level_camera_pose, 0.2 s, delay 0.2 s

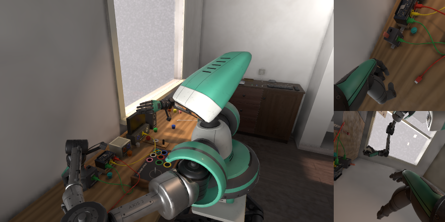R -162 450 993, -98 13 -11, 6 -35 -93, 96, tips 15 -12 123, 21 106 124, 4 106 125, -13 107 122, -28 104 102. L -348 600 540, 16 91 -38, 67 -38 -64, 12, tips 18 -28 107, 18 -66 108, 6 -43 74, -10 -40 66, -22 -39 60. Base. Camera 746, 0 41 91, 100 0 0
R459613498402513489506465407096t500500500i500500500m500500500r500500500l500500500 L413650385516591462567462436012t500500500i500500500m500500500r500500500l500500500 B500500500

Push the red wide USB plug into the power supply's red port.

L417651386507587451528451417012m499500500
